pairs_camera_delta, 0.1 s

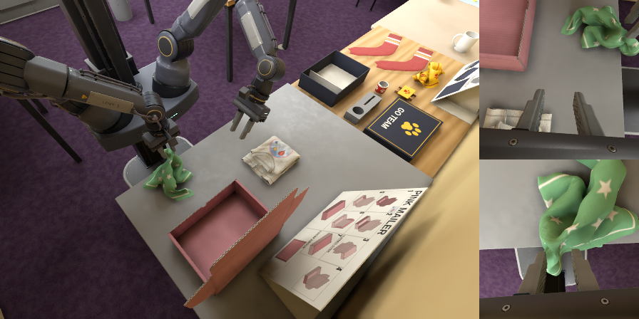R -257 -28 910, -2 55 84, -71 59 -40, 30. L -4 -93 843, -43 77 46, -68 -62 39, 35. Base. Camera 832, 2 -55 -83

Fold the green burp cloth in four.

R: position x=-2 y=-11 z=-23 rotation rx=+0.1 ry=-1.1 rz=-1.6 | L: position x=+0 y=+0 z=+0
